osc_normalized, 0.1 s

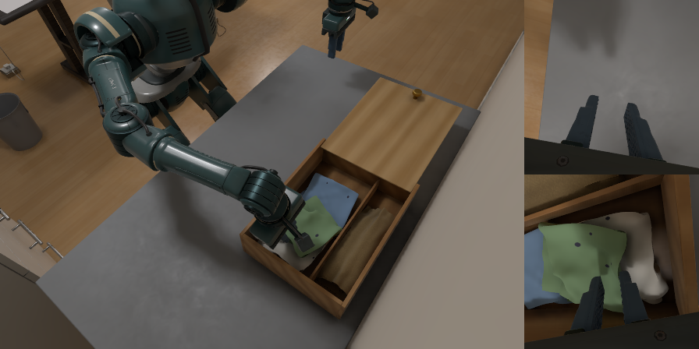R 641 -283 64, 7 24 -97, -1 -97 -24, 20. L 420 266 114, -1 0 -100, 6 -100 0, 32. Base. Camera 841 -560 739, -40 43 -80, 79 62 -6

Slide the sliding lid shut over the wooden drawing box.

[0.001, -0.001, 0.051, 0.000, 0.000, 0.000, 0.64, 0.000, 0.000, 0.000, 0.000, 0.000, 0.000, 0.42, 0.000, 0.000, 0.000]
